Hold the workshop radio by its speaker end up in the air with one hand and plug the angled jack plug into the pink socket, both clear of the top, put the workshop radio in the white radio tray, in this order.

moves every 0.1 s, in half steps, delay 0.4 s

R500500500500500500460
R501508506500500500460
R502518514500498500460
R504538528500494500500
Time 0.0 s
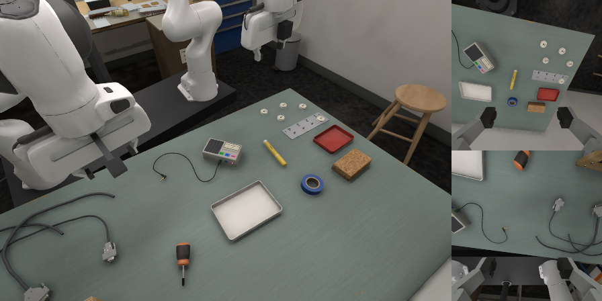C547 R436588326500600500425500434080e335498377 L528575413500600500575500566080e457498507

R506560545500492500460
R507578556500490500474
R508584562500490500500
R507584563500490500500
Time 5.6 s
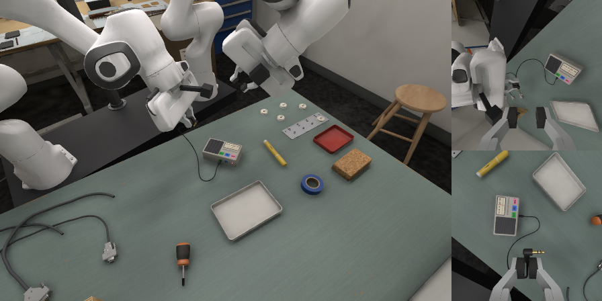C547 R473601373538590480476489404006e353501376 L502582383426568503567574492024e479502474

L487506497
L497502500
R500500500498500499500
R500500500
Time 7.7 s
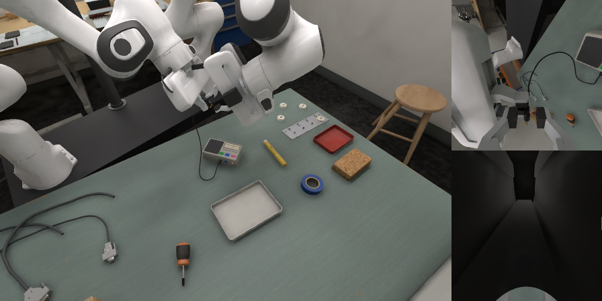C547 R483592376550583475484480403006e355502376 L485590377415552504550583474024e481505467

hold
hold
R501500498500500500521
hold
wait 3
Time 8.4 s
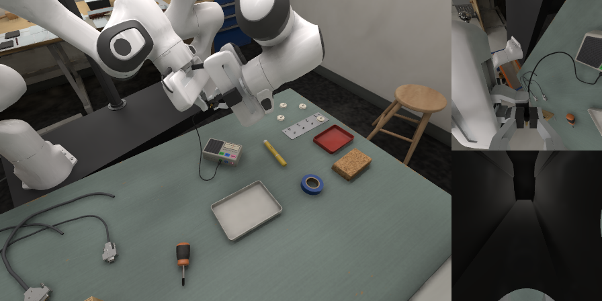C547 R483592376550583475484480403006e355502376 L485590377415552504550583474007e481505467

hold
R496500502 L503498500
R493498502 L508496499
R486494505 L518490496
R478492506 L526486495497502500500
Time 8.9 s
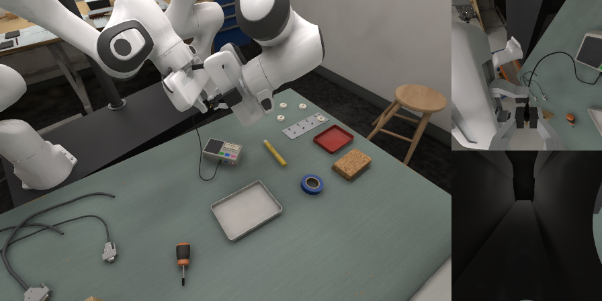C547 R483592376550583475484480403027e355502376 L485590377415552504550583474007e481505467

R471492508502500501540 L527486481486506499500
R470494507502500501540 L523490460468514496500
R474504508504502505540 L518498438452524491500
R484518508507504510540 L513504421438532485500
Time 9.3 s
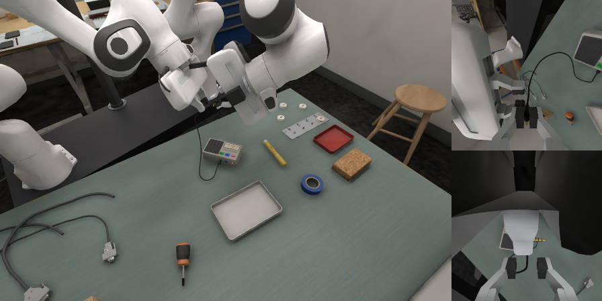C547 R480592377550583475484480403027e354501377 L488589377415552504550583474007e481505467

R497538508512508514540 L511508410431536482500
R507554508515510519537 L510508405429540481500
R514566508516510522500 L510508405430542479500
R518570506517512523500 L509508406431542478500
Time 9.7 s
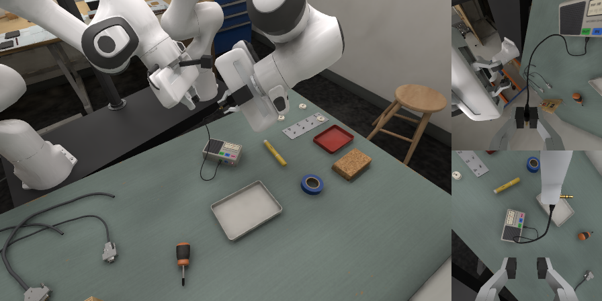C547 R475592378547585476483482403033e348499379 L493587366418557500548568444007e484507463

R516572505519514525500 L508506405433544476500
R518572506518514526500 L508506405435546473500
R518570506515512524500 L509508406438548472500
R515562507514510521500 L509508406439550471500
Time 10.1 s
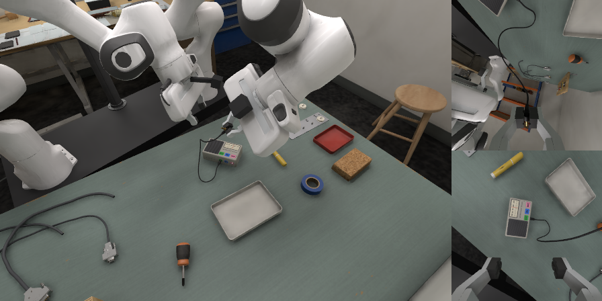C547 R476604380532593483478490403077e357502377 L496589346426567492528521406007e486513454

R512552504511510519500 L510508412445548470500
R510542503509508515500 L508506420454542472500
R509530505507506510500 L506504439466532479500
R507518500504504508500 L503504460477522487500
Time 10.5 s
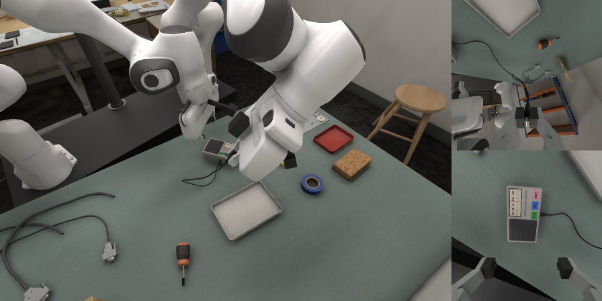C547 R480620381512599493469497405080e372509372 L498590325436575484490471405007e489522444

R502510501 L501502478486512492500
R500504500
hold
hold
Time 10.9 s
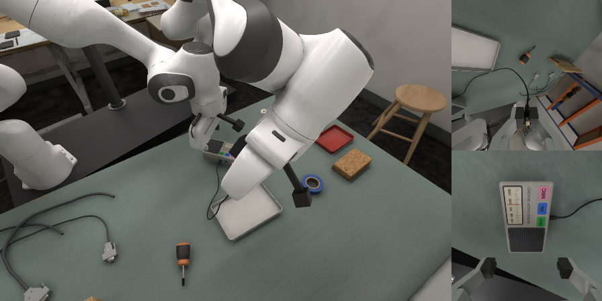C547 R482628382501600500464500407080e381516369 L500591310445580478456449426007e490533435

hold
hold
hold
hold
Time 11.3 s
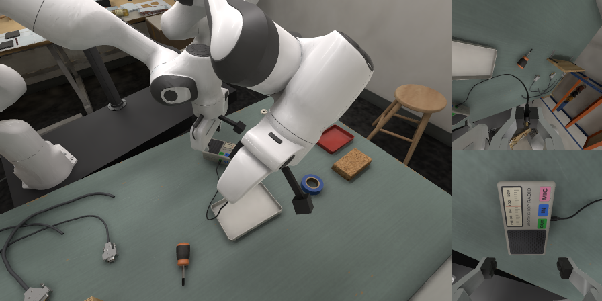C547 R483629382500600500464500407080e382517368 L500591308446581476452447430007e490535434

hold
R500512500
R500524500
R500536500
R500542500
R499544502
R500538500
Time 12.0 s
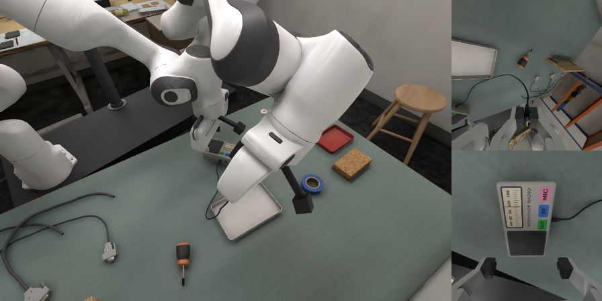C547 R482631382500600500464500407080e382517368 L500591308446581476452447430007e490535434

R500526500
R500516500
R500506500
R500502500
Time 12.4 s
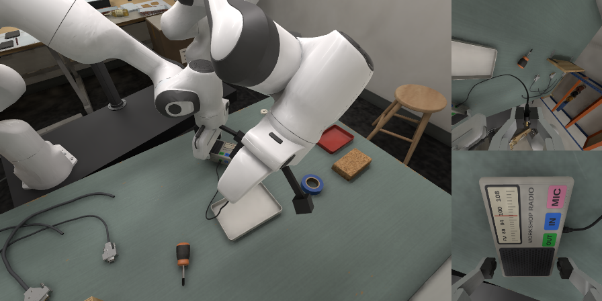C547 R482640382500600500464500407080e386521368 L500591308446581476452447430007e490535434

R500500500500500500460
R500500500500500500460
R500500500500500500460
hold
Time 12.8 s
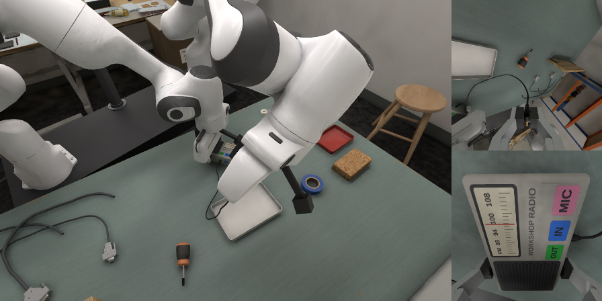C547 R482643382500600500464500407080e388523367 L500591308446581476452447430007e490535434

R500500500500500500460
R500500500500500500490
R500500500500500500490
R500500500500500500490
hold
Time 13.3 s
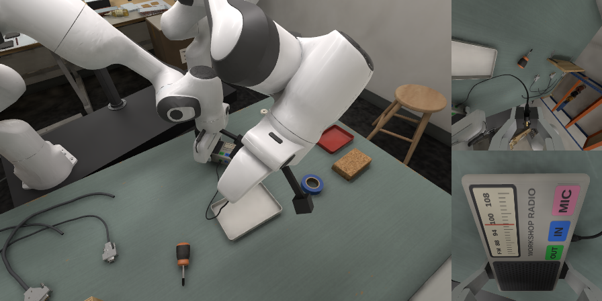C547 R482643382500600500464500407070e388523367 L500591308446581476452447430007e490535434

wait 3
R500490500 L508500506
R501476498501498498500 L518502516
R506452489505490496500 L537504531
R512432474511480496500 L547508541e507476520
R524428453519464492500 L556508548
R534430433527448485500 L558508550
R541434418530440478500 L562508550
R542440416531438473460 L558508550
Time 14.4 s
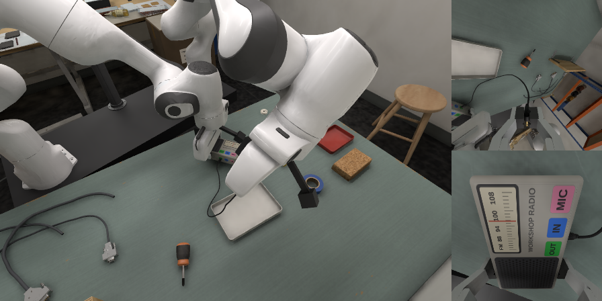C547 R483638381501600501467502405071e386521367 L504592312446581476452447430007e492532436

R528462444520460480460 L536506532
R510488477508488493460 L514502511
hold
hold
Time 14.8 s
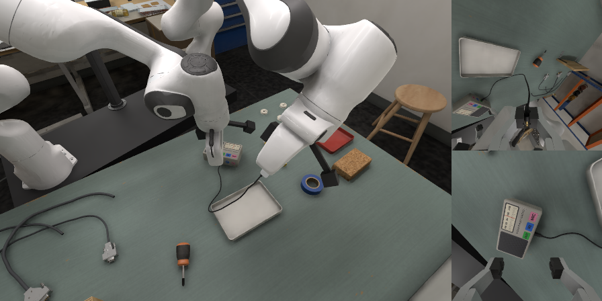C547 R490622368508598520505520402060e380519356 L517594323446581476452447430007e494527442

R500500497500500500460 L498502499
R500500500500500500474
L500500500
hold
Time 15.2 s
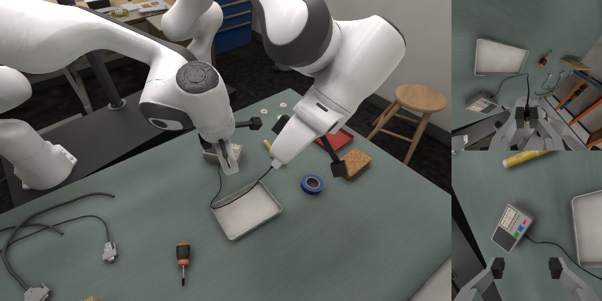C547 R493617361512595530524527407048e379521349 L522594327446581476452447430007e496526443

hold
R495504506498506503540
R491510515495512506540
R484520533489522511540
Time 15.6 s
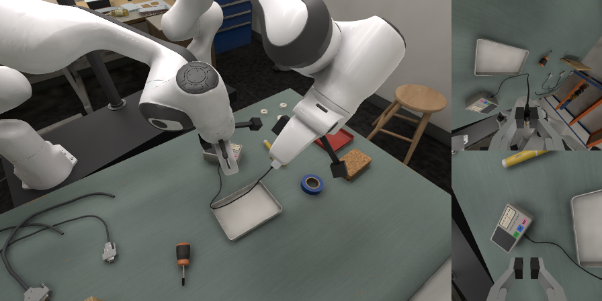C547 R493617361512595530524527407000e379521349 L521595327446581476452447430007e496526443

R476530547482534517540
R471534561478542519540
R469534560475544516534
R473530552477540513500
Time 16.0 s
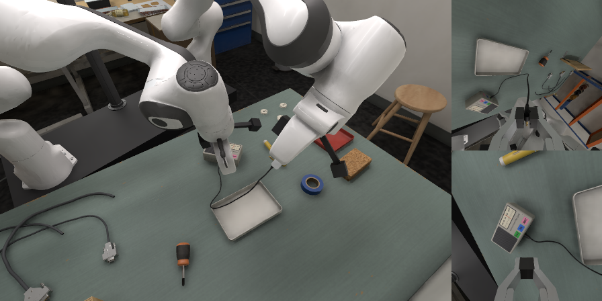C547 R492618363511595528519526405006e379520351 L522595327446581476452447430007e496526443

R477524543483532509500
R484518528488520506500
R492510517492510504500
R497502508496504502500
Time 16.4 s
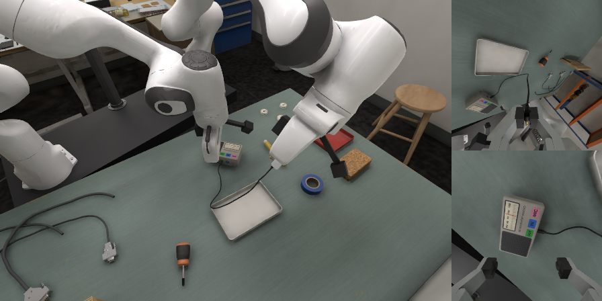C547 R486625374504599511487511402080e381518361 L522595327446581476452447430007e496526443

hold
hold
hold
hold
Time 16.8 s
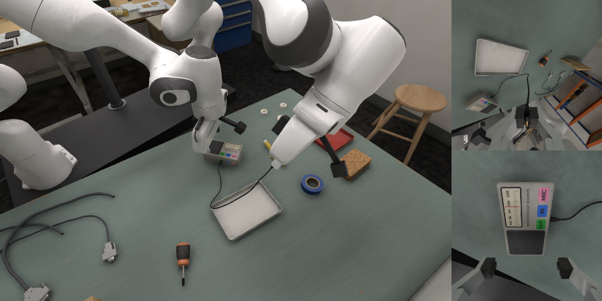C547 R483629381500600500469500405080e382517368 L522595327446581476452447430007e496526443

R500512500 L500500500
R501524498
R501536498
R500540500
R499542502
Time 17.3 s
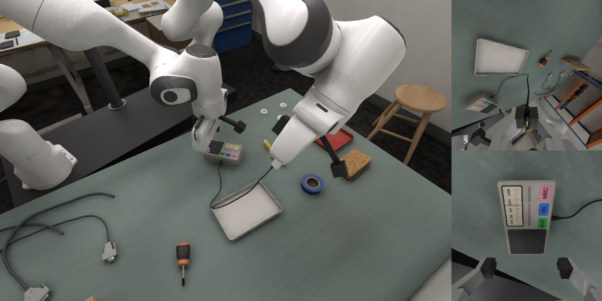C547 R483629381500600500469500405080e382517368 L522595327446581476452447430007e496526443

R500538500
R500528500
R500518500
hold
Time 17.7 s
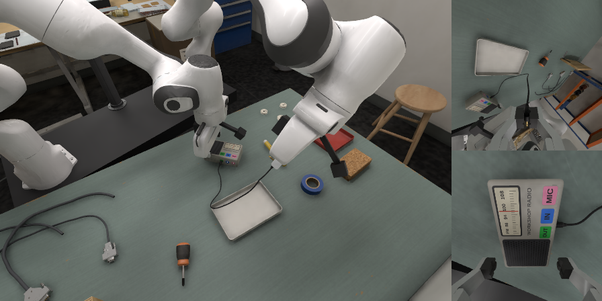C547 R483636381500600500469500405080e385520367 L522595327446581476452447430007e496526443

hold
R498500499500498500460
R500500500500498500460
R500500500500500500460
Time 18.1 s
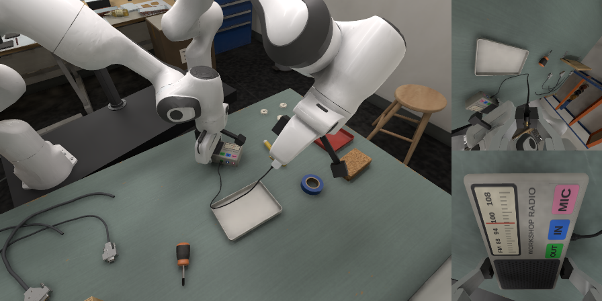C547 R483643381500600500469500405080e388523367 L522595327446581476452447430007e496526443

R500500500
hold
R500500500500500500490
R500500500500500500490
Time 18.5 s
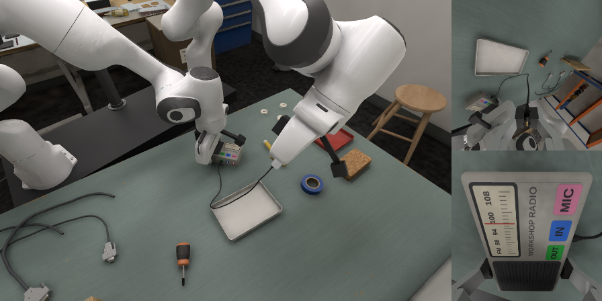C547 R483643381500600500470500405080e388523367 L522595327446581476452447430007e496526443

R500500500500500500490
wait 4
R500490500 L503500502
R501476498 L508500506
R506452489504492498500 L513502513
R513434477509482495500 L518502516
R525424454519466489500 L521504519
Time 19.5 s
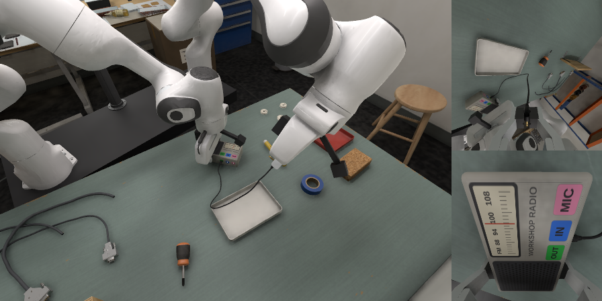C547 R483643381500600500469500405070e388523367 L522595327446581476452447430007e496526443

R534424436527450485500 L523502520
R541430421530444478500 L524502518
R543436417532440472500 L523502520
R545440416530440468500 L523504520
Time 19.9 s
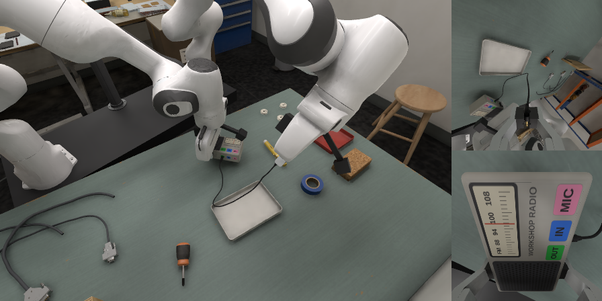C547 R484634379501600503476503403070e384520365 L524595329446581476452447430007e497526445

R545440416527444465500 L524504518
R540446425524450465500 L519504517
R533454437522460469500 L514504518
R523468454515474477500 L501508516
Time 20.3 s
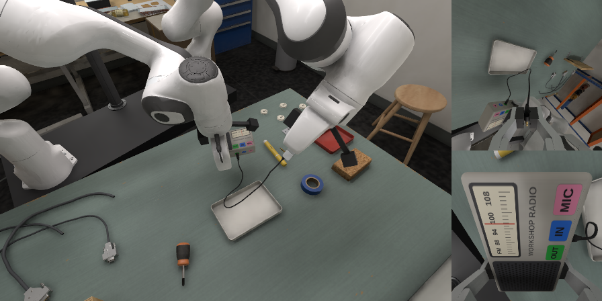C547 R492619364510596527521524405070e379520351 L529596334446581476452447430007e498524447

R514480473508484483500 L489512514
R507490490505492491500 L480514510
L477514507
L482510504
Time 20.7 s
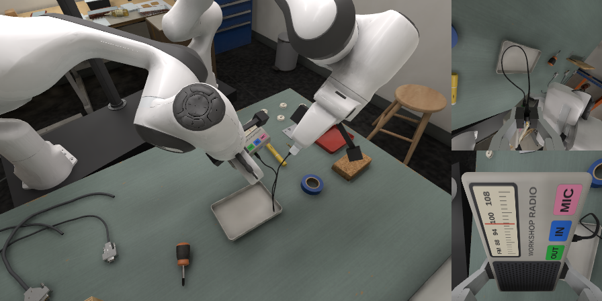C547 R501607347518586549562529427070e378528336 L533597338446581476452447430007e499524448

R500500500 L489504504
hold
L496500502
hold
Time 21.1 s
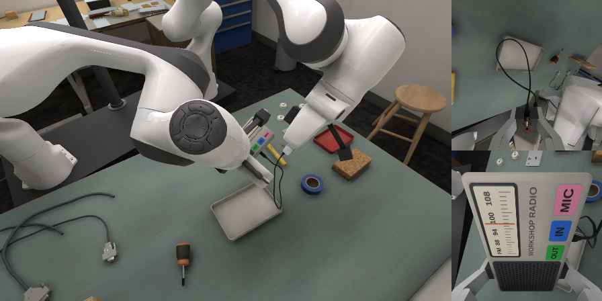C547 R503605344520582554569527433070e378531333 L530600340446581476452447430007e497521450

hold
hold
hold
hold
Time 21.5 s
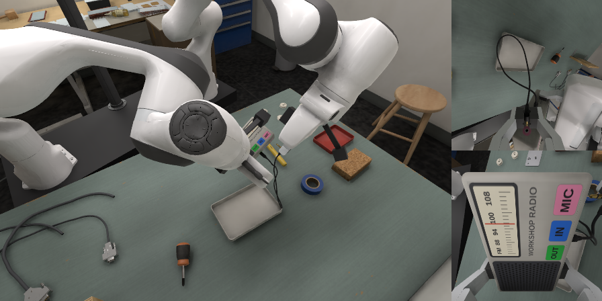C547 R503605344520582554569527433070e378531333 L528600341446581476452447430007e497520450

L498500503
L494500505
L492498507
L492496507
L495496506
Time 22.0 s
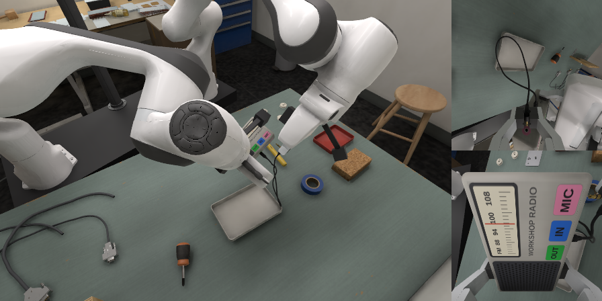C547 R503605344520582554569527433070e378531333 L528600341446581476452447430007e497520450

L496498505
L496500505
L495498504
L495498504
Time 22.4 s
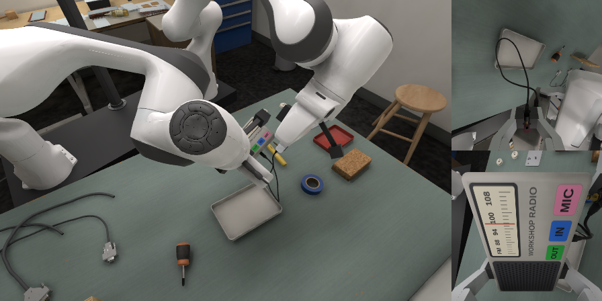C547 R503605344520582554569527433070e378531333 L526600342446581476452447430007e496519452

L495498504
L494498505
L494498505
hold
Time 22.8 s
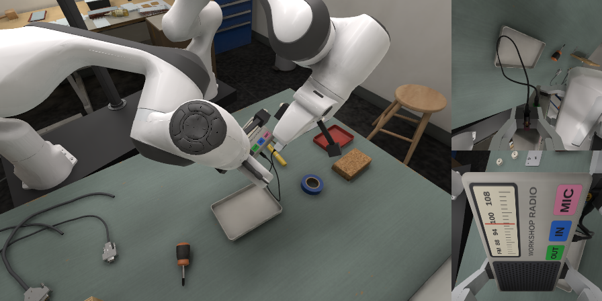C547 R503605344520582554569527433070e378531333 L526599343446581476452447430007e495518452

L497500500
hold
hold
L494498505
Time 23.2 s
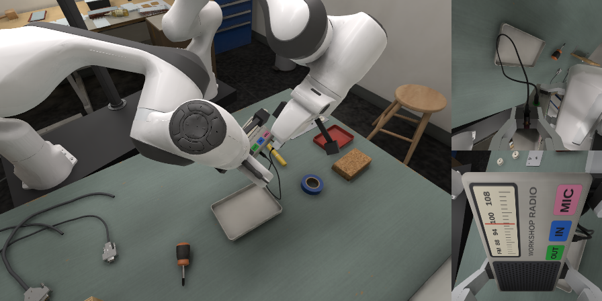C547 R502605344520582554570527434070e378531333 L525599344446581476452447430007e494517453

L488498509
R501498496502504501500 L487496510
R501498496502506501500 L488496509
R502500494500508503500 L485496509
L484496511
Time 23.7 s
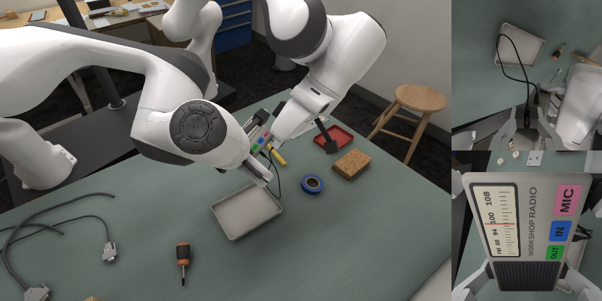C547 R502605344520582554570526434070e378531333 L524599345446581476452447430007e494517454

L484496508
R503500492502508504500 L487496507
hold
L488498503
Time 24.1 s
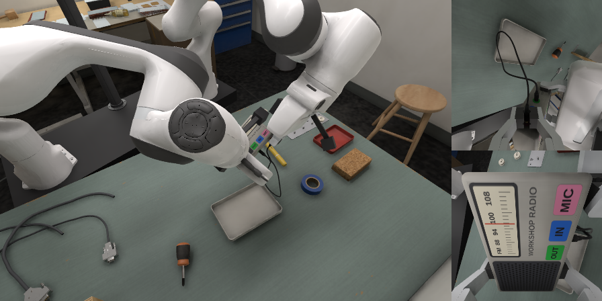C547 R502605345520582554570526434070e377531333 L523598347446581476452447430007e493515455

R504502485499508504500 L492500497
R504502488500506503500 L499502492
L502504491
R502500494500502500500 L503504492
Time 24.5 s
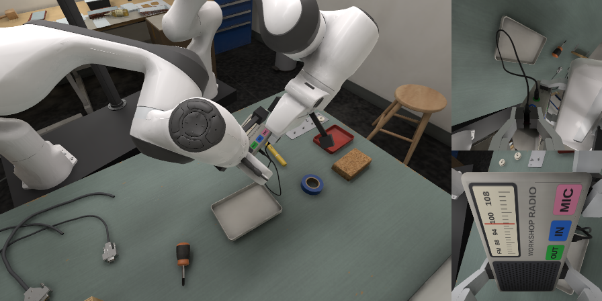C547 R502605345520581554570527434070e377531333 L523598347447581476453447429007e492514456

L504502495
hold
hold
hold
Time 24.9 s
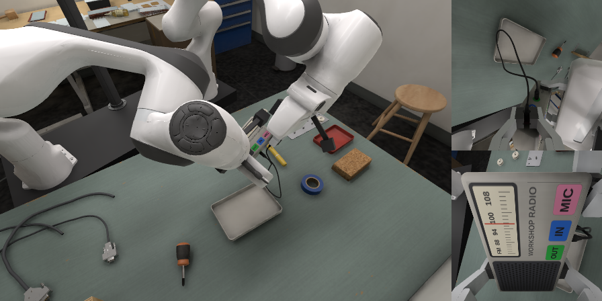C547 R502605344520582554569527433070e378531333 L523598346446581477452447430007e493515455

L501500498500500500517
hold
hold
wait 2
L500500500
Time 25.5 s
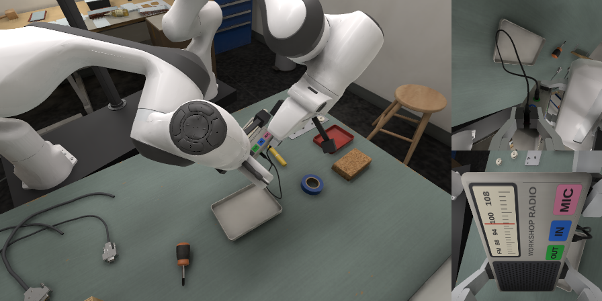C547 R503605344520582554569527433070e378531333 L523598345446581477452447430007e493516454

L502498501
L507492500
L517484501
L535470504
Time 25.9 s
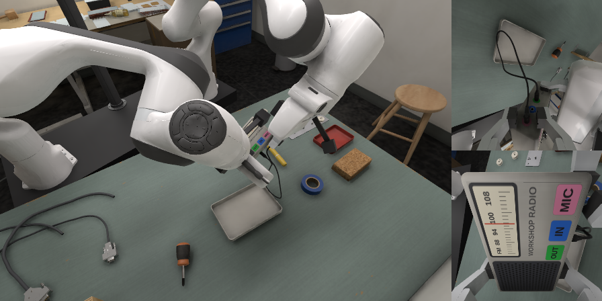C547 R503605344520582554569527433070e378531333 L524599345446581477452447430024e494516454

R500498497 L550456513
R495496486493502502500 L560448531
R492494468486506505500 L559448551
R484490442475512506500 L558454570
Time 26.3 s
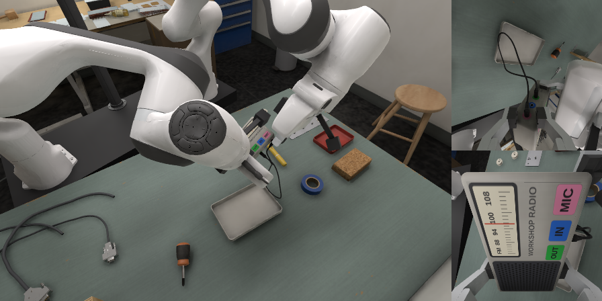C547 R503605344520582554569527433070e378531333 L526596345446581477452447430024e494516454

R477488419464516510500 L553462579
R474482406459518511500 L544468574
R473484404457520510500 L535474560
R476492413460520510500 L521486541
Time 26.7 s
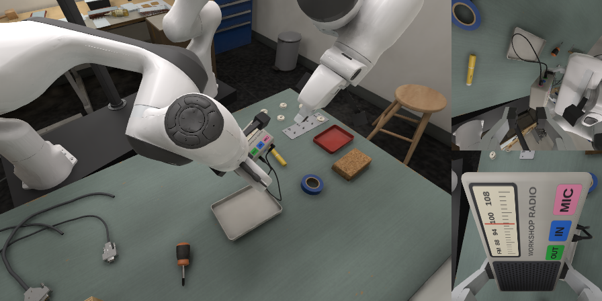C547 R501604339520586547566523429070e377530334 L539585354446581476452447430024e496515458

R481504430464516510500 L513492525
R492530464473510512500 L507496510
R500552497484508511500 L502498501500500500500
R508568526493504510500
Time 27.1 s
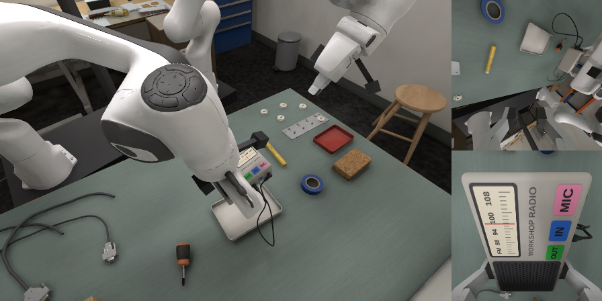C547 R495602318517597516553504415070e374523340 L548578369446581476452447430024e496511466

R512574540498500509500e530532493
R515576547501498508500
R513574543504500508500
R514564541504500505500
